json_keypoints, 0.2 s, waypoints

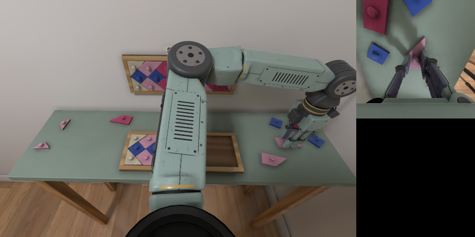R 593 -369 27, 0 0 -100, -100 -9 0, 25. Base. Camera 235 2 510, 67 2 -74, 3 -100 0
{"arm": {"points": [592.4, -369.5, 146.7, 614.8, -367.3, 26.7, 570.3, -371.3, 26.7]}, "base": [0.0, 0.0, 0.000]}

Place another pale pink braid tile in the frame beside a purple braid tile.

{"arm": {"points": [592.5, -369.4, 146.8, 602.6, -368.4, 26.8, 582.7, -370.1, 26.8]}}
